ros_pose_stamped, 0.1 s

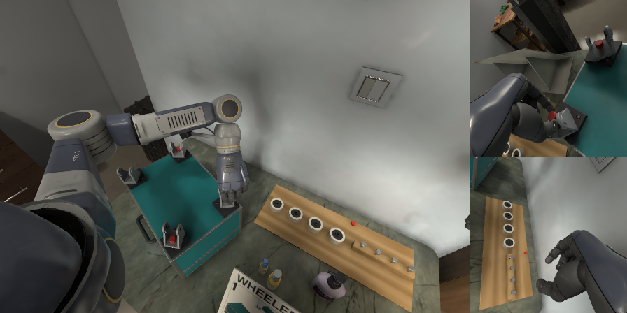R 431 -369 340, 0 0 -100, 71 70 0, 17, tips 15 25 125, 15 69 126, 6 43 75, -10 40 66, -22 39 60. L 387 161 242, 0 0 -100, 88 48 0, 6, tips 15 -30 124, 16 -57 126, 7 -44 68, -10 -42 60, -22 -40 55. Base. Camera 108 28 740, 63 24 -74, 36 -93 0
right_pose: {position: {x: 0.4313, y: -0.3693, z: 0.3401}, orientation: {x: 0.385, y: 0.923, z: 0.002, w: 0.001}}
right_gripper: {position: 0.0166}
right_thumb: {thumb_x: 0.0149, thumb_y: 0.0246, thumb_z: 0.1245}
right_index: {index_x: 0.0153, index_y: 0.0691, index_z: 0.1257}
right_middle: {middle_x: 0.0061, middle_y: 0.0433, middle_z: 0.0747}
right_ring: {ring_x: -0.0099, ring_y: 0.0403, ring_z: 0.0663}
right_little: {little_x: -0.0216, little_y: 0.0391, little_z: 0.0599}
left_pose: {position: {x: 0.3867, y: 0.1614, z: 0.2422}, orientation: {x: 0.510, y: 0.860, z: 0.002, w: 0.001}}
left_gripper: {position: 0.0056}
left_thumb: {thumb_x: 0.0153, thumb_y: -0.0297, thumb_z: 0.1243}
left_index: {index_x: 0.0161, index_y: -0.0565, index_z: 0.1256}
left_middle: {middle_x: 0.0067, middle_y: -0.0442, middle_z: 0.0676}
left_ring: {ring_x: -0.0100, ring_y: -0.0415, ring_z: 0.0599}
left_little: {little_x: -0.0219, little_y: -0.0402, little_z: 0.0545}
base: {forward: 0.0000, left: 0.0000, turn_left: 0.000}

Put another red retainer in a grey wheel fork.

right_pose: {position: {x: 0.4313, y: -0.3694, z: 0.3400}, orientation: {x: 0.385, y: 0.923, z: 0.002, w: 0.001}}
right_gripper: {position: 0.0168}
right_thumb: {thumb_x: 0.0154, thumb_y: 0.0247, thumb_z: 0.1243}
right_index: {index_x: 0.0150, index_y: 0.0695, index_z: 0.1257}
right_middle: {middle_x: 0.0060, middle_y: 0.0432, middle_z: 0.0749}
right_ring: {ring_x: -0.0100, ring_y: 0.0410, ring_z: 0.0662}
right_little: {little_x: -0.0211, little_y: 0.0389, little_z: 0.0604}
left_pose: {position: {x: 0.3871, y: 0.1616, z: 0.2277}, orientation: {x: 0.510, y: 0.860, z: 0.001, w: 0.000}}
left_gripper: {position: 0.0000}
left_thumb: {thumb_x: 0.0160, thumb_y: -0.0351, thumb_z: 0.1231}
left_index: {index_x: 0.0169, index_y: -0.0514, index_z: 0.1240}
left_middle: {middle_x: 0.0067, middle_y: -0.0442, middle_z: 0.0677}
left_ring: {ring_x: -0.0103, ring_y: -0.0414, ring_z: 0.0597}
left_little: {little_x: -0.0209, little_y: -0.0396, little_z: 0.0540}
